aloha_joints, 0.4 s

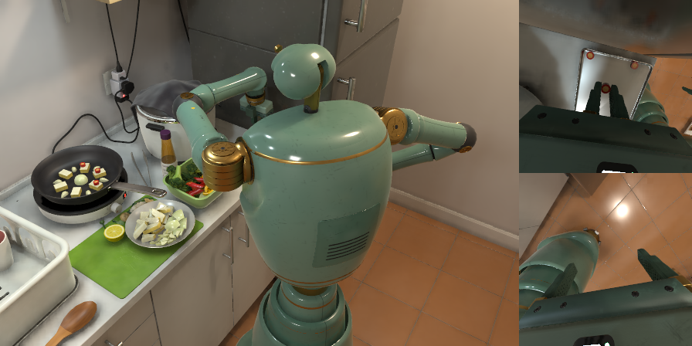R joints -17 74 -36 136 50 -77 84, 182 -321 711, 0 0 -100, 0 -100 0, 110. L joints 99 4 -91 76 117 -97 44, 524 -56 947, 8 -12 -99, -85 -53 0, 16. Torso joints 287. Base. Camera -798 551 1869, 71 -33 -61, -41 -91 1
[1.721, 0.074, -1.590, 1.335, 2.038, -1.688, 0.764, 0.14, -0.295, 1.292, -0.629, 2.378, 0.878, -1.341, 1.473, 1.00, 0.287, 0.000, 0.000, 0.000]

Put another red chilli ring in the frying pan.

[1.848, 0.341, -1.571, 1.673, 2.189, -1.765, 0.867, 0.11, -0.295, 1.292, -0.629, 2.379, 0.879, -1.343, 1.474, 1.00, 0.287, 0.000, 0.000, 0.000]
